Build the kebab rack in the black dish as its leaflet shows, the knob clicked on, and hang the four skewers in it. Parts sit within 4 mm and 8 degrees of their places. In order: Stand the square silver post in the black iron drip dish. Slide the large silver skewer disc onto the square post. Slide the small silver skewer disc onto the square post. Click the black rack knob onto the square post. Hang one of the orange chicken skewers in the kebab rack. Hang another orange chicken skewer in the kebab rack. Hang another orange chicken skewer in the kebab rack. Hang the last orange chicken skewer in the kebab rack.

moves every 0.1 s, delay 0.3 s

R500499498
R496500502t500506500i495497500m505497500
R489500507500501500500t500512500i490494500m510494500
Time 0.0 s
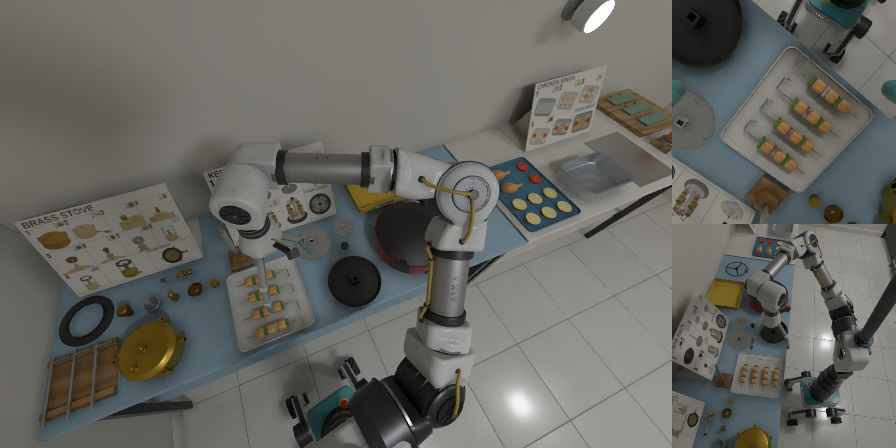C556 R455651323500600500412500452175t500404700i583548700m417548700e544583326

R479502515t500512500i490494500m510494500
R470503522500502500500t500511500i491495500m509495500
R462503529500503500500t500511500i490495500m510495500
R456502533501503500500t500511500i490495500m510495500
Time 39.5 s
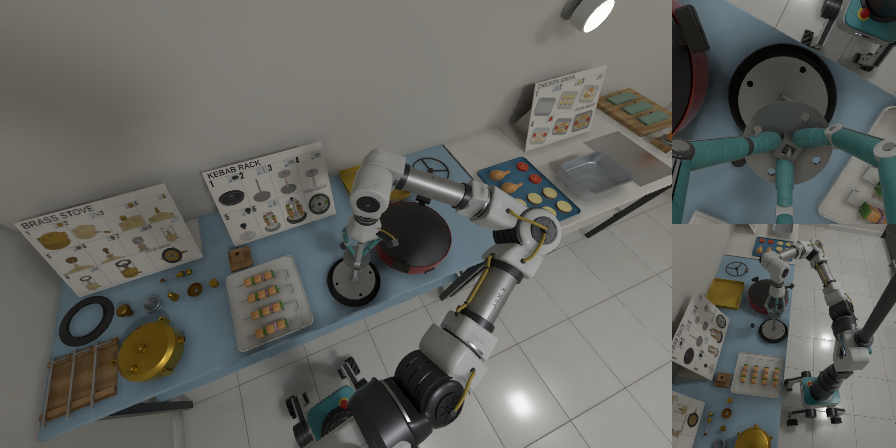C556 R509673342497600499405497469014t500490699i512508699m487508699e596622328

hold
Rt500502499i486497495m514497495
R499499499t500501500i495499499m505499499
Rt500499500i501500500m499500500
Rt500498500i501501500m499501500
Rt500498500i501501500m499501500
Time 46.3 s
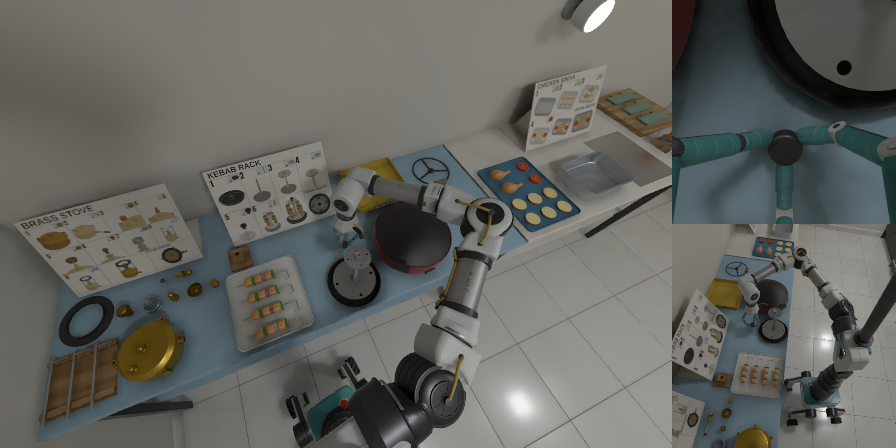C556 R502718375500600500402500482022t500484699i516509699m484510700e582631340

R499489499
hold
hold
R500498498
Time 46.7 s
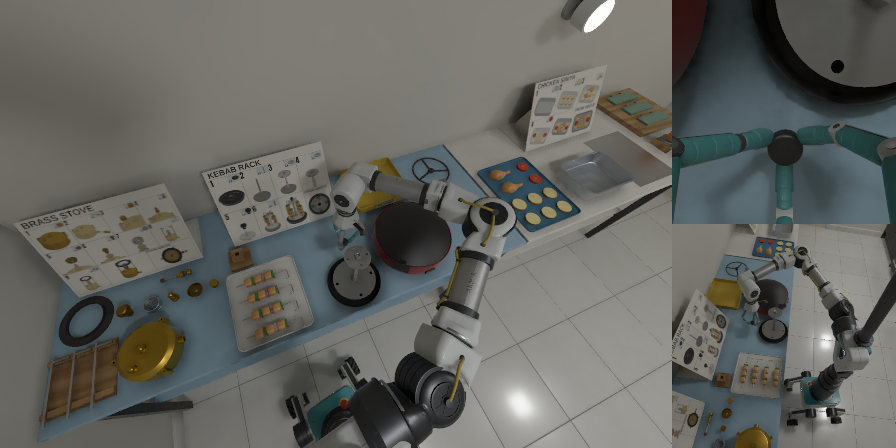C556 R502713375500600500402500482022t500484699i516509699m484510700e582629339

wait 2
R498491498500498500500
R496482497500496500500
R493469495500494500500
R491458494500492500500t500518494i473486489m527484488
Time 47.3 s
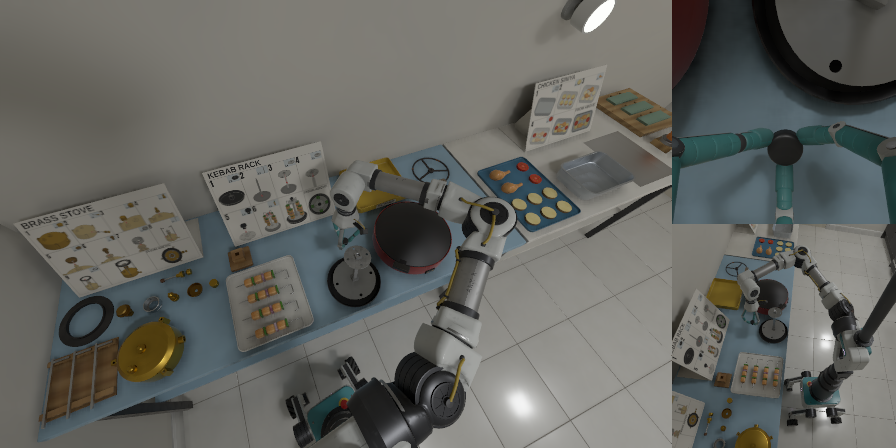C556 R502712375500600500402500482022t500484699i516509699m484510700e582629339

R491449491500489500500e495482497
R492443488500488500500e494479496
R494441484500487500500e498480494
R497441480499486500500e500481493
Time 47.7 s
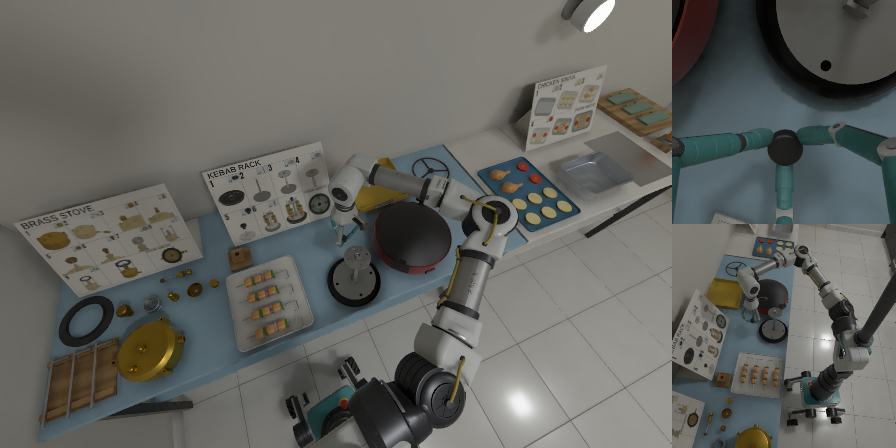C556 R500702374500600500403500475022t500484699i515510699m484510700e581624339

R501444475499486500500
R505446470500486500500
R511452463500486499500
R515458459500485499500
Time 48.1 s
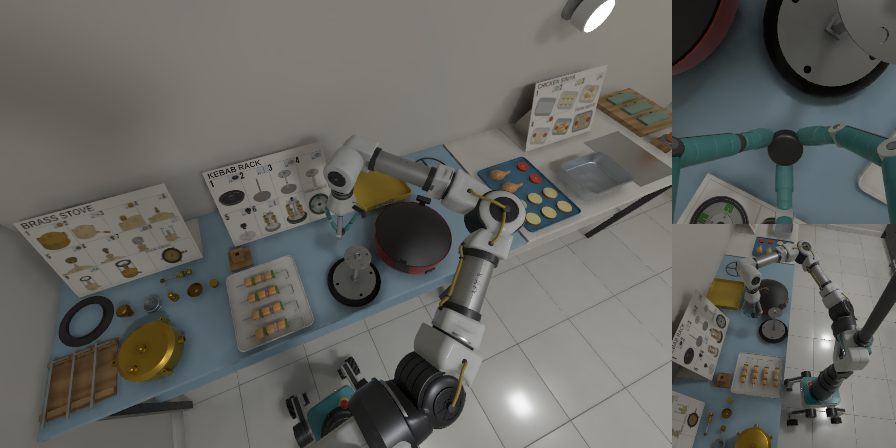C556 R498684370500600500408500461022t500484699i515510699m484510700e580619337

R518467457499487499500
R518476459499489500500
R516484466499491500500
R512490475499494499500
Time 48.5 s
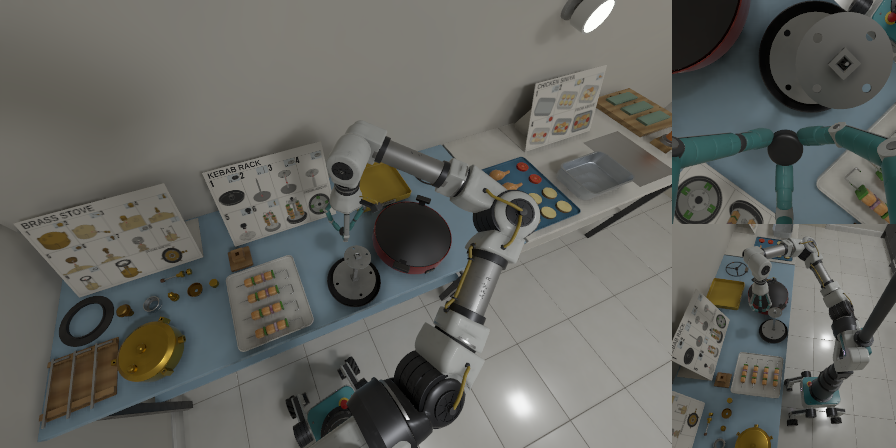C556 R501667358500600500416500446022t500484699i515510699m484510700e583614333

R507494485499496499500
hold
hold
hold
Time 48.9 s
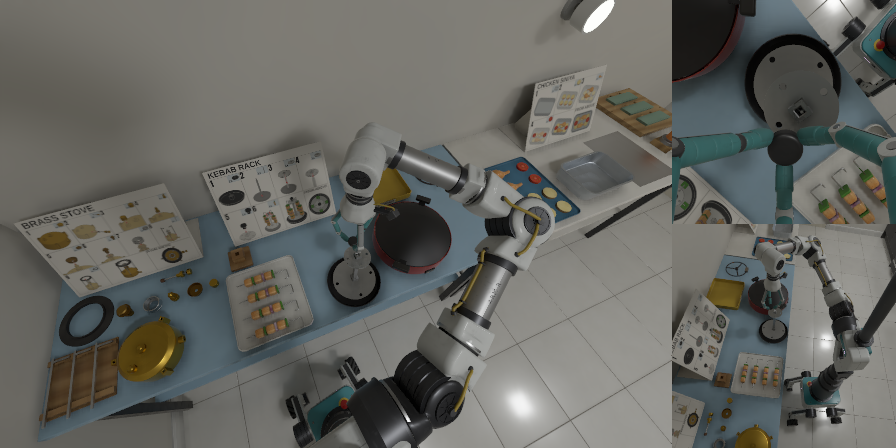C556 R506660346500600500423500436022t500484699i515510699m484510700e589615330

hold
R501503494
R504506489e510505495
R505508488t500517494i473486488m528485487
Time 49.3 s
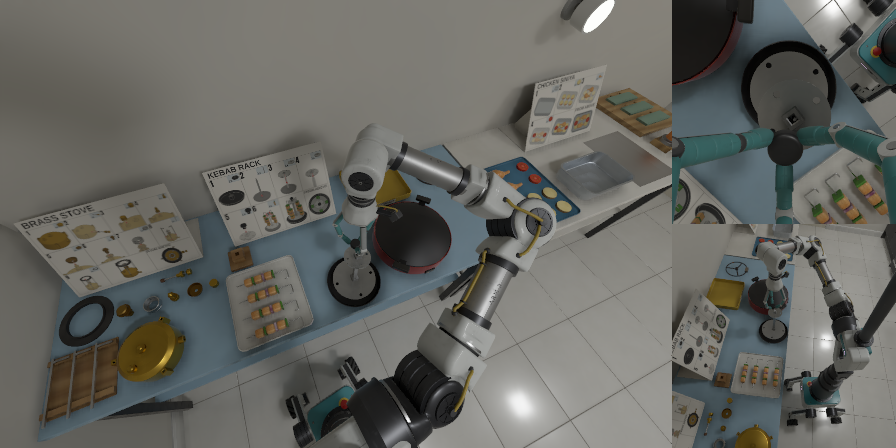C556 R507660345500600499424500435022t500484699i515510699m484510700e589615330

R504507491501500500500
R501506495
R500505497
R499504498
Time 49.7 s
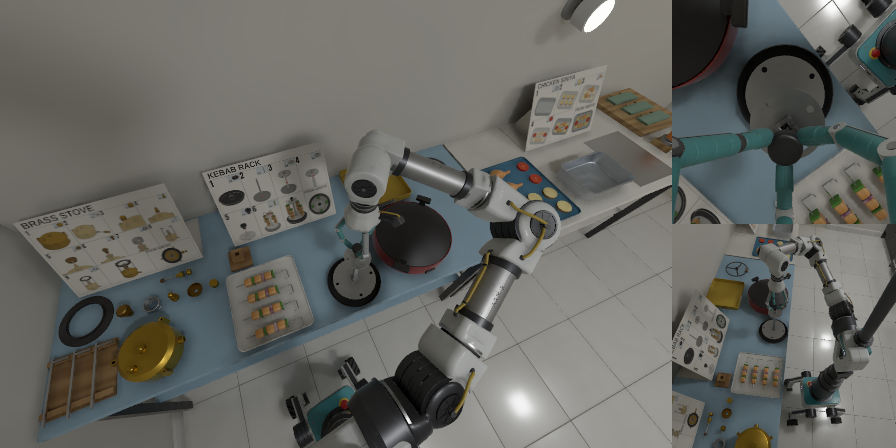C556 R508662342500600499424500435022t500484699i515510699m484510699e591615328

R499504499
R499504499
R500504498
R500502498
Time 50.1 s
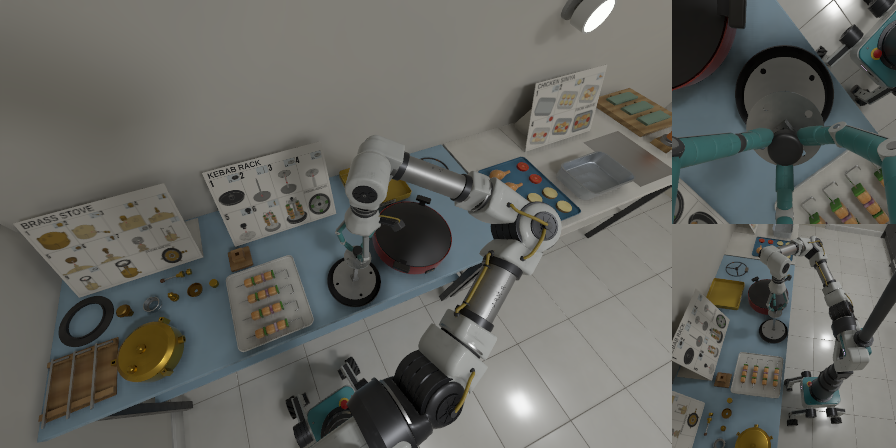C556 R509664341500600500424500435022t500484699i515510699m484510699e592616328

hold
hold
R499503499
R499506498
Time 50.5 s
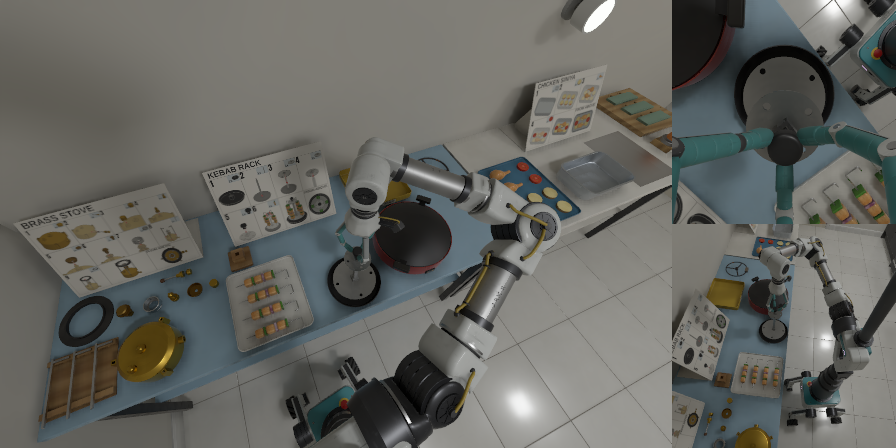C556 R509665341500600500424500435022t500484699i515510699m484510699e592617328

R500508498
R500510499
R500512500
R500513500t500519494i475485490m526485489
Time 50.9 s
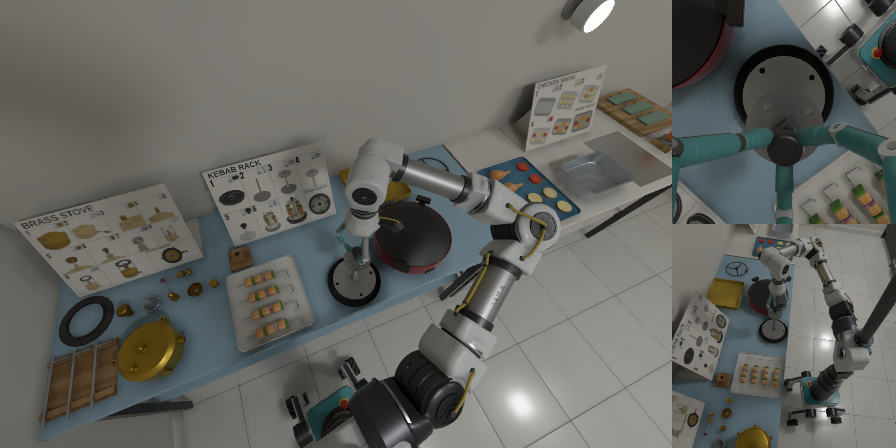C556 R508666342500600500424500435022t500483698i515510699m484509699e592617329

R500514500
R501514500
R501514500
hold
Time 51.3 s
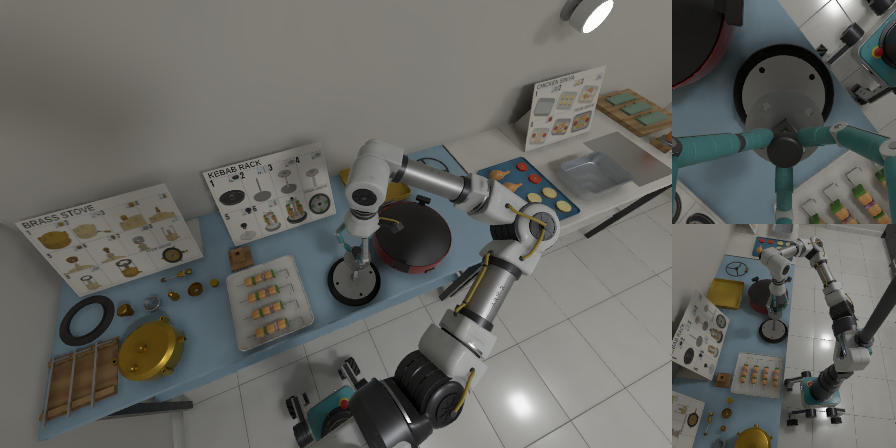C556 R508666342500600500424500435023t500484698i515510698m484510699e593618330

R501511500
R501507500
R501504500
R500502500
R500500499
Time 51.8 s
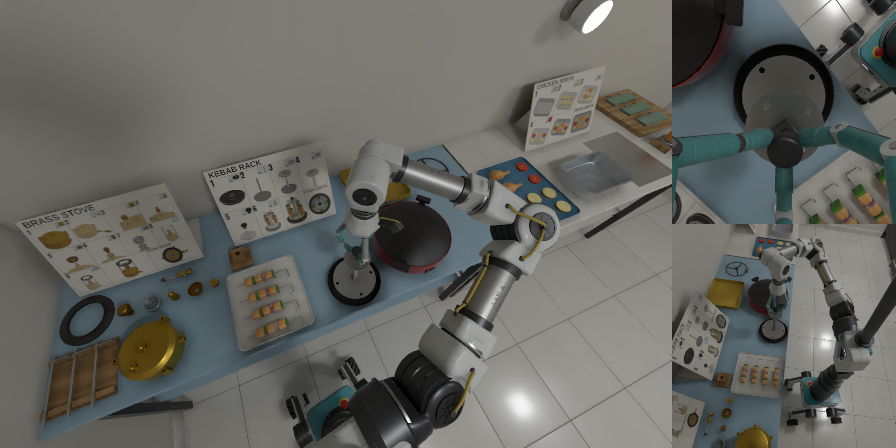C556 R509666342500600500424500435023t500484698i515510698m484510699e593618330

R500498498
R500497498
R500497498
R499497498
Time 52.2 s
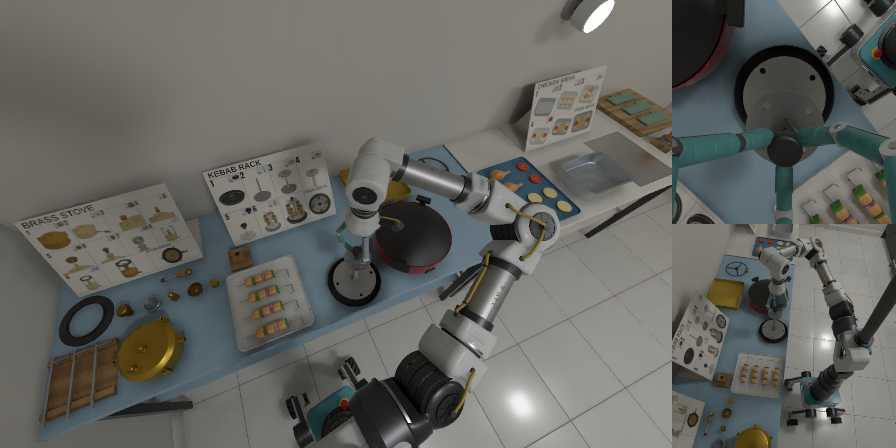C556 R509665342500600500424500435023t500484698i515510698m484510699e593617329

hold
hold
hold
hold
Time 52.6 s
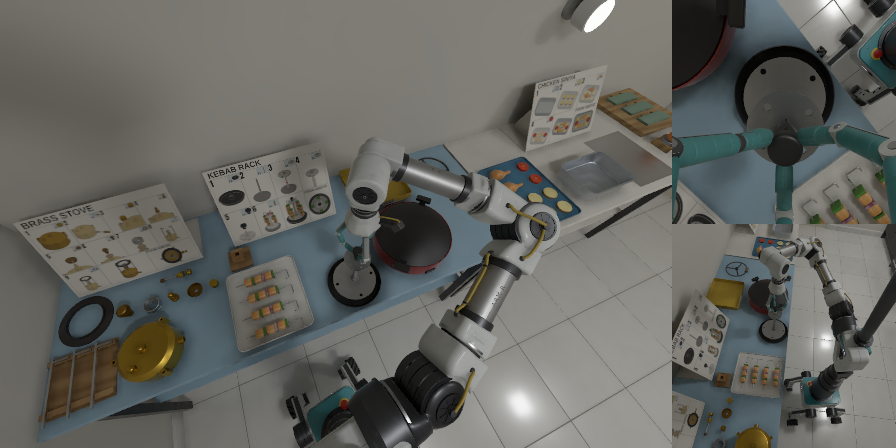C556 R509665341500600500424500435022t500484698i515510699m484510699e592617328

R500497498
R500494498
R499493499
R499493499
R499495499
hold
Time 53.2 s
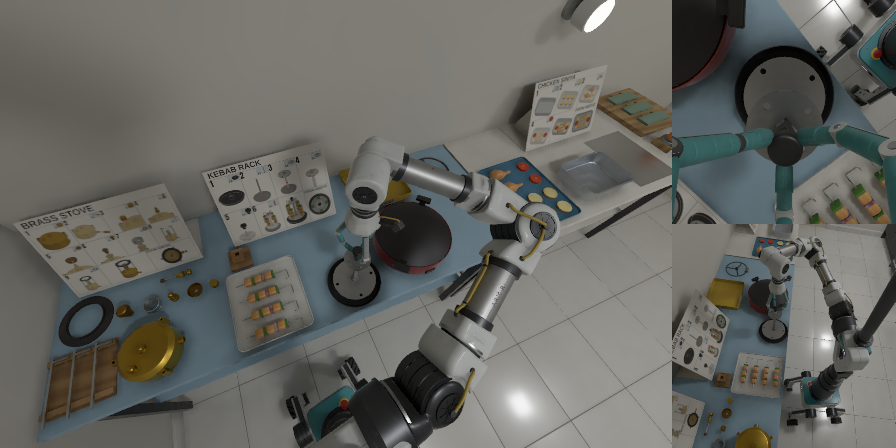C556 R509664341500600500424500435022t500484698i515510699m484510699e592617328

hold
hold
R501502497
R502505497
